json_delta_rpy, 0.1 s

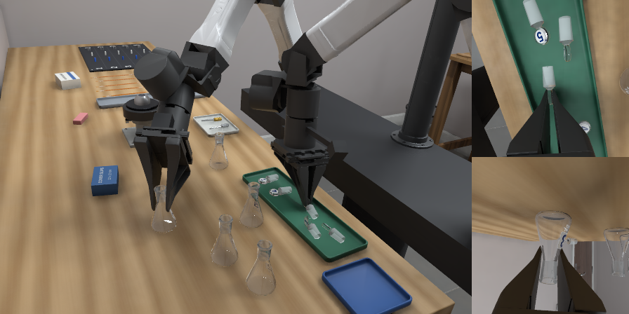R 525 23 47, 44 72 -54, -84 54 3, 20. L 273 70 23, 3 12 -99, 99 -10 2, 5. Camera 653 541 417, -39 -79 -47, -91 42 4

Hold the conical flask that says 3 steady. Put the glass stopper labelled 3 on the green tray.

{"right": {"grip": 0.22}, "left": {"grip": 0.00}}
